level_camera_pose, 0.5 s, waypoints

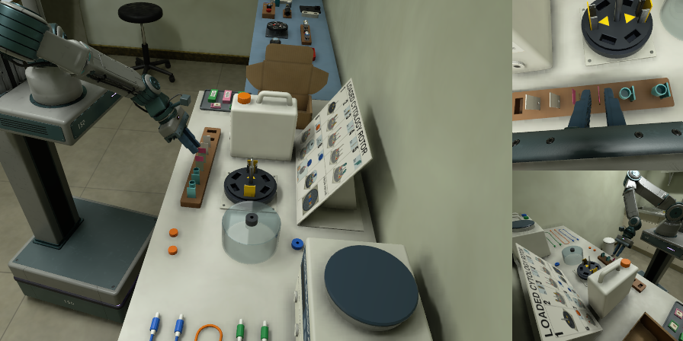R -144 744 972, 59 80 -6, -11 0 -99, 18. Base. Camera 857, 4 65 76, 100 -6 0
R464686493559580494489500401018 B500500500

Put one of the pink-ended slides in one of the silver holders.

R460689494566575494491500400018
